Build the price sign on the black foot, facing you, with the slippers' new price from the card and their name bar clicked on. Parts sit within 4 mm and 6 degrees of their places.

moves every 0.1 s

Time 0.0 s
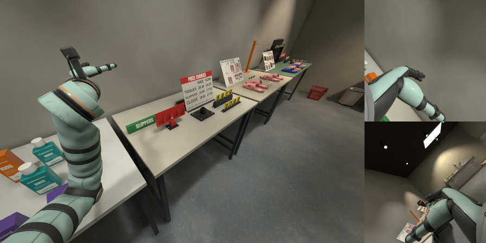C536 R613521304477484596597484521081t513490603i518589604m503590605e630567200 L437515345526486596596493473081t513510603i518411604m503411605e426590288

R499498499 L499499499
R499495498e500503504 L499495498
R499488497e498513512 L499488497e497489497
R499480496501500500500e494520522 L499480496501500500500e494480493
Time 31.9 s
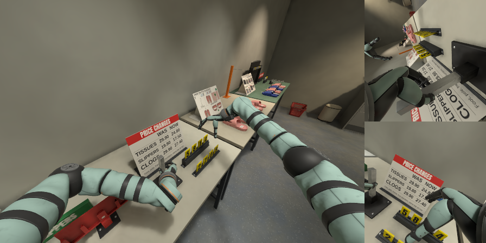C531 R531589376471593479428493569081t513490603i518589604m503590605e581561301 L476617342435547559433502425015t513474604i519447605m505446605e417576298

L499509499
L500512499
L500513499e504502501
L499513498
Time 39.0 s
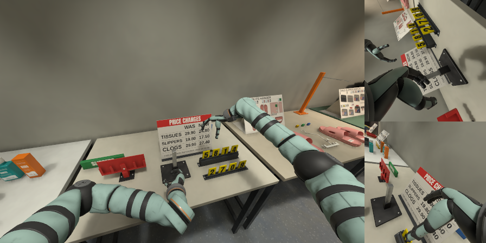C532 R535589374470594483434493575072t513496605i520578606m505582605e587563298 L483616329437553556437506423030t513481604i520438605m505439605e424589293

R522499483500516500500t500513500i500489500m500488500 L470489512498493486500t500496500e468484499
R524499481500517500500t500511500i500488500m500488500 L468489513498492485500t501492498i500505499m500505499e465482497
R524499481500517501500t500511500i500488500m500488500 L467489513498492485500t500501500i500501500m500501500e466483494
R523499481500517501500t500512500i500488500m500488500 L467489513498492484500e466483492
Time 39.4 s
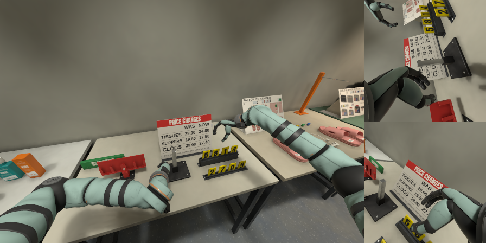C531 R545589366466594492457492590044t513510605i520564605m505567605e604564288 L469612335445569547449517416023t513477604i520441605m505442605e409582292

R522498482499517500500t500511500i500495500m500488500 L467489513497492484500e466482490
R518498486499514500500t500510500i500495500m500495500 L467489513497492485500e468482487
R513499490499510500500t500503500i500496500m500495500 L467488513498492485500e469482485
R507499494500505500500t500504500 L467489514498492484500e470482483
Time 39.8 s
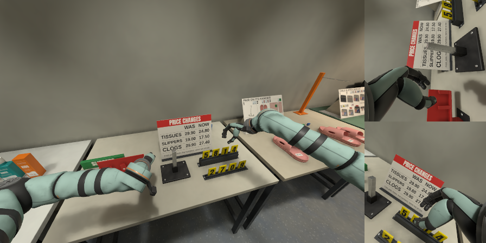C531 R553589361465594498475493597026t513519605i520557605m505559605e614561279 L455608341458583538465524409027t513481604i520440605m505441605e394574286

Rt500504499m500497499 L467490513498492484500e472483482
Rt501514496i499493498m500493497 L466489513498492484500
Rt500501500i501500500m500499500 L467490513498492485500
Ri500502500m500501501 L467489513498492485500
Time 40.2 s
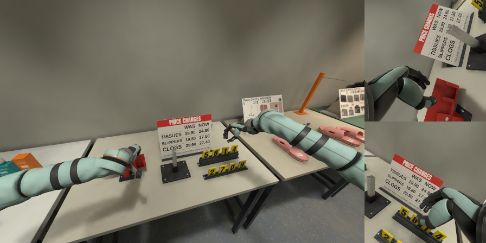C531 R553589361465594498475493597016t513526603i520554605m505554604e615561278 L441605347476592530483527405027t513481604i520440605m505441605e383567277

L467489513498492484500
L466490513498493484500
L466492512498493485500
L469495512498492485500
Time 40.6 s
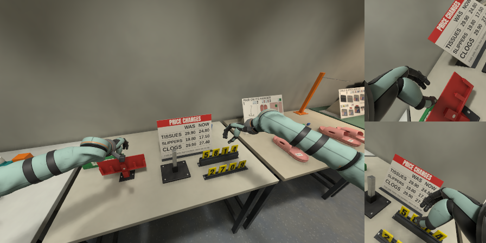C531 R553589361465594498475493597022t513522604i520557605m505556605e615561279 L427601354496597525500525403027t513481604i520440605m505441605e375561269

L473500510497492485500
L480507507498492484500
L487514504498492484500
L494521501498493485500
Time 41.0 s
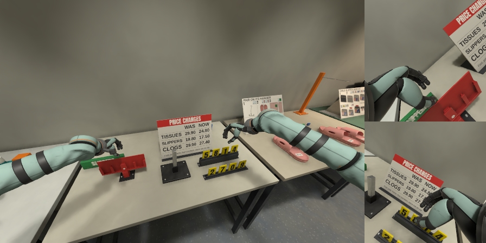C531 R553589361465594498475493597022t513522604i520557605m505556605e615561278 L420606357517596522518519403028t513481604i520440605m505441605e373561264

L498528499498493487500
L500527499499496493500e502514499
L500523499500499498500
L501518498
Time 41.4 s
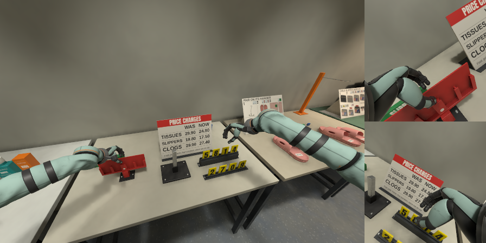C531 R553589361465594498475493597022t513522604i520557605m505556605e615561278 L420618357525594521524515404028t513481604i520440605m505441605e373567263

L501514498
L500508499
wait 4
L501498499
R499498499
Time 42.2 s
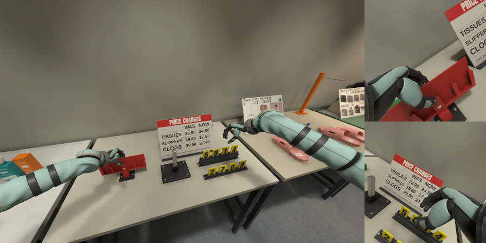C531 R553589361465594498475493597022t513522604i520557605m505556605e615561278 L420621357525595521524515404028t513481604i520440605m505441605e374570263

L501498499
R500499499
hold
L500498499
Lt500496500i500505500m500504500
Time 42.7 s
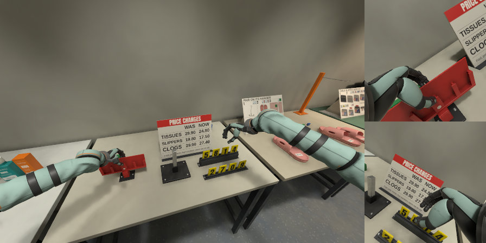C531 R553589361465594498475493597022t513522604i520557605m505556605e615561279 L420621357525595521524515404027t513481604i520440605m505441605e374570263

hold
Lt500496500i500505500m500505500
Lt500496500i500505500m500505500
Lt500496500i500505500m500505500
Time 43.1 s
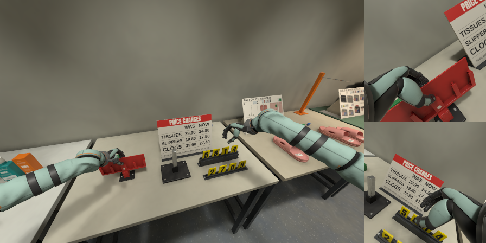C531 R553589361465594498475493597022t513522604i520557605m505556605e615561279 L420621357525595521524515404016t513476604i520447605m505447605e374570263

Lt500496500i500505500m500505500
Lt500496500i500505500m500505500
Lt500496500i500505500m501505500
Lt500496500i500506500m501505500
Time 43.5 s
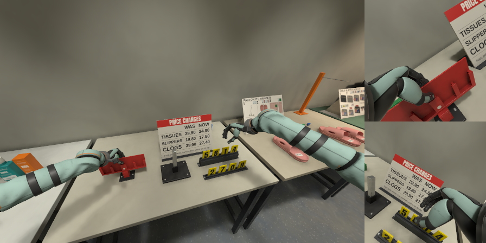C531 R553589361465594498475493597022t513522604i520557605m505556605e615561279 L420621357525595521524515404005t513471604i520453606m505453605e374570263

Lt500496500i500506500m500505500
Lt500496500m500505500
Lt500498500i500502499m500501500
Lt500494498i499504498m500502498
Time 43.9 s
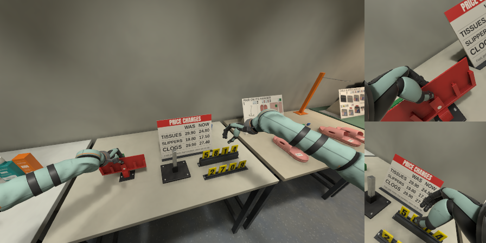C531 R553589361465594498475493597022t513522604i520557605m505556605e615561279 L420621357525595521524515404000t513470605i520457606m506456606e374570263

Lt501487495i498507497m499505497
Lt502483493i498507497m499506496
Lt502483493m499505497
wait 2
Lm500504498
hold
L500495499
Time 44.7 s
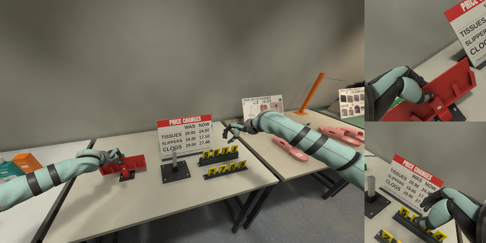C531 R553589361465594498475493597022t513522604i520557605m505556605e615561279 L420621357525595521524515404000t513469604i520458605m505458604e374570263

L500488499
L500479499
L501474498
L501470499
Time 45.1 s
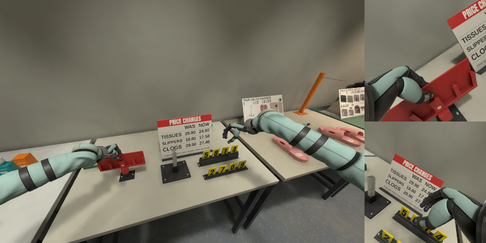C531 R553589361465594498475493597022t513522604i520557605m505556605e615561279 L420612356525595521524515404000t513469604i520458605m506458604e373566263

L500467499
L500462499
L502454499
L509451500500499500500
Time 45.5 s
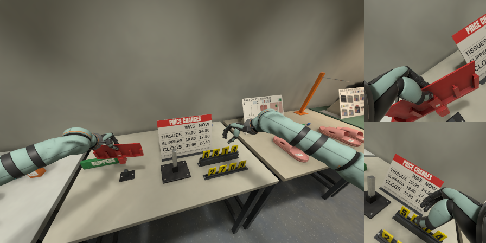C531 R553589361465594498475493597022t513522604i520557605m505556605e615561279 L421594357525594522524516404000t512469604i519459605m506457605e372557263

L521454501
L531461502
L539468503
L545473504
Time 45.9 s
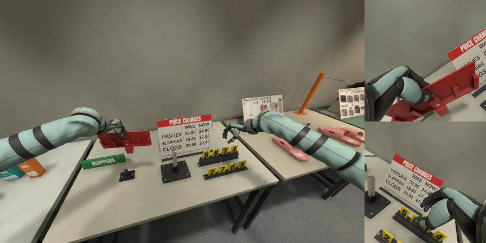C531 R553589361465594498475493597022t513522604i520557605m505556605e615561279 L435579358524595522525515404000t512469604i519459605m506457605e377552272

L547477504
L548480503501499500500
L548481503t503483493i499504498
L548481504
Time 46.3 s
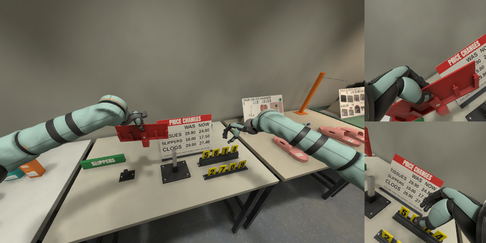C531 R553589361465594498475493597022t513522604i520557605m505556605e615561278 L457571361524595522526516405000t512469604i519459605m506457605e389550286

L548482503
L548484503
L548486504
L544493504
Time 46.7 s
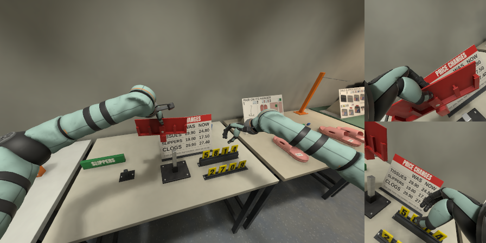C532 R553589361465594498475493597022t513522604i520557605m505556605e614561278 L478565363524595522526516405000t512469604i519459605m506457605e406546298

L535504502500499500500
L523513501
L511518500e508509503
L504520499
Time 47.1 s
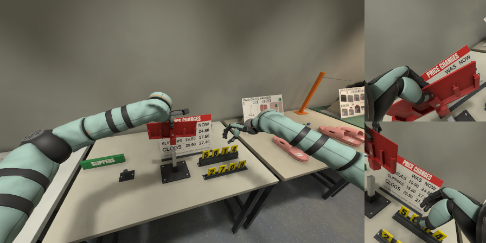C532 R553589361465594498475493597022t513522604i520557605m505556605e614561278 L487572364523595522527516405000t512469604i519459605m506457605e415548302

L500517498
L499511498
L499504499
hold
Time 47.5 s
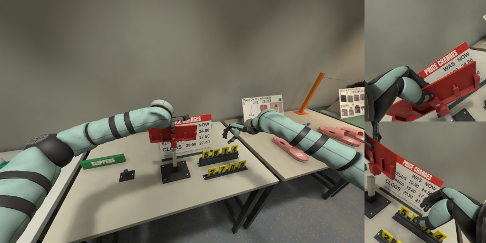C532 R553589361465594498475493597022t513522604i520557605m505556605e614561278 L488577364523595522527516405000t512469604i519459605m506457605e416551302

Lt504483493i499503498m499506497
hold
L499498498
hold
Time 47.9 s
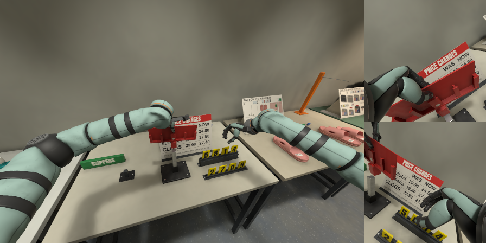C531 R553589361465594498475493597022t513522604i520557605m505556605e614561278 L488577364524595522527516405000t512469604i519459605m505457605e416551302

L499498499499499499500
L499500499497497499500
L499502499494495499500
L499503499492492498500
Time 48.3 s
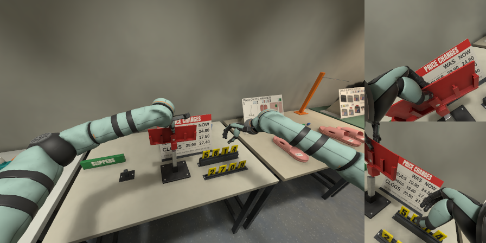C531 R553589361465594498475493597022t513522604i520557605m505556605e614561278 L488578364524596517533508406000t512469604i519459605m505457605e417551302

L498502500492492498500
L498502500493494499500
L498502499496496499500
L499502498
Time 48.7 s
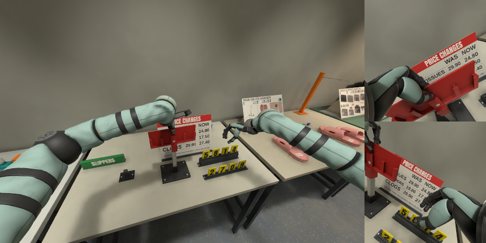C532 R553589361465594498475493597022t513522604i520557605m505556605e614561278 L487580364525596511541500409000t512469604i519459605m505457605e420550303

L498503498
L498504499500500500500
L499502499
hold
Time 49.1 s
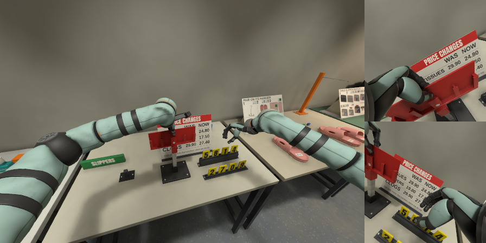C532 R553589361465594498475493597022t513522604i520557605m505556605e614561278 L488582364525596511541500409000t512469604i519459605m505457605e420551303

hold
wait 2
L498499498
L497499498
Lt505482493
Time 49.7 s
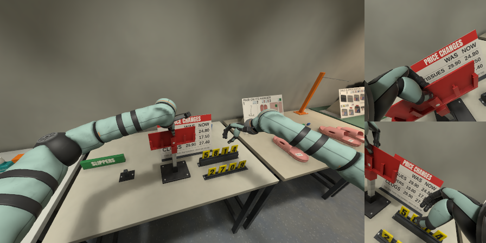C532 R553589361465594498475493597022t513522604i520557605m505556605e614561278 L487582364525596511541500409000t512469604i519459605m505457605e420551303

hold
hold
hold
L499499498
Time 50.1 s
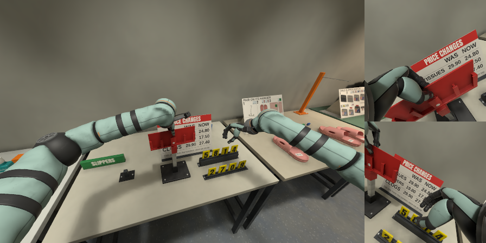C532 R553589361465594498475493597022t513522604i520557605m505556605e614561278 L487582364525596511541500409000t513468604i520459605m505457605e419551303

L499504498
L499509499
L499513499
L499514499
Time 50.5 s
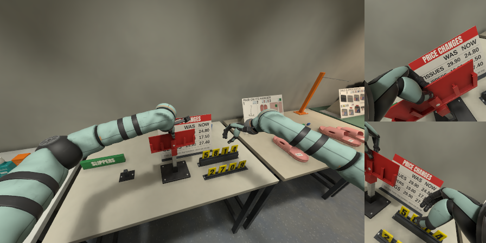C531 R553589361465594498475493597022t513522604i520557605m505556605e614561278 L487587364525596511541500409000t513468604i520459605m505457605e419553303

L499511498
L499506498
L499502498
hold
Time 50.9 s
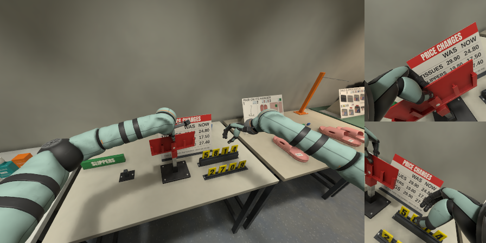C531 R553589361465594498475493597022t513522604i520557605m505556605e614561278 L487590364525596511541500409000t513468604i520458605m505457605e419556303

hold
L499499499t503487495i499503499m499505498
Lt501495499i500501500m500502500
Lt500501500i500499500m500499500
Lt500501500
R499498499 Lt500501499i500498500m500498499
Lt500501500i500496501m500497500
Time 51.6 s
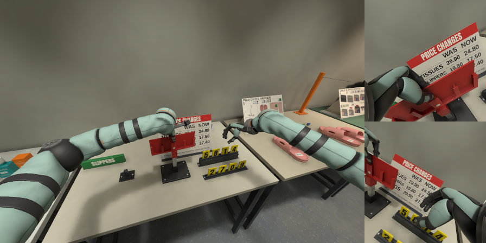C531 R553589361465594498475493597022t513522604i520557605m505556605e614561278 L487590364525596511541500409001t512471605i519459605m505456605e419556303

Lt501505500i500491501m500493500
Lt501511500i501481499m500488501
Lt500511500i500481500m500489501
Lt500505500i501488498m500493500
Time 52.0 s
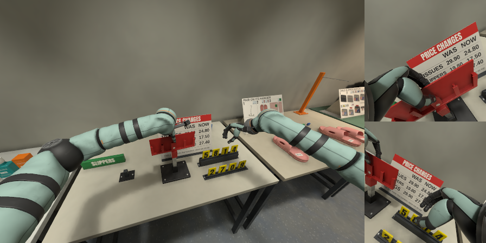C531 R553589361465594498475493597022t513522604i520557605m505556605e614561278 L487590364525596511541500409022t513480605i519445606m505445605e419556303

Li500496499m500497500
Lt500498500
R499499500 L499497498t500499500i500501500
R502502504 L499490498
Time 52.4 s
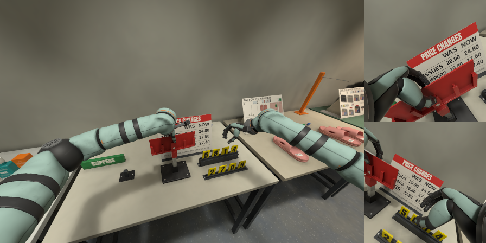C531 R553589362465594498475493597022t513522604i520557605m505556605e614561279 L487590364525596511541500409026t513480605i520441605m505442605e419556303

R505507509501500499500 L499482499
R510514518503501498500 L499472499
R514521527505501498500 L498464498500501499500
R517525532506501498500 L489467494501503499500
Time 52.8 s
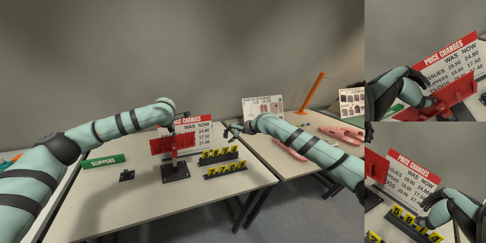C531 R557596370467594502475490596022t513522605i520557605m505556605e611566281 L487579364525596511540500408026t513480605i520441605m505442605e419550303

R517527532506501498500 L478475490502504499500
R514529528506501497500 L464486484503504499500
R511530522506501497500 L454497479502504499500
R506529513506501497500 L451503478501504499500
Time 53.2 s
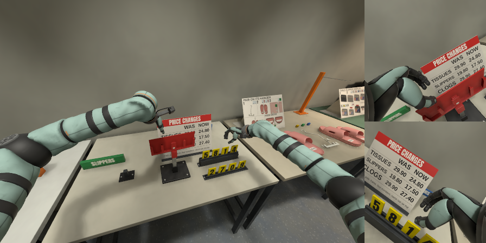C532 R564610383470595509475483595022t513522605i520557605m505556605e602574286 L473573358528595513534503406026t513480605i520441605m505442605e403548296

R502529505505501497500 L451504478502503499500
R501526500504501498500 L451504477502504499500
R501521498 L452504478501504499500
R500516498 L453504479501504499500
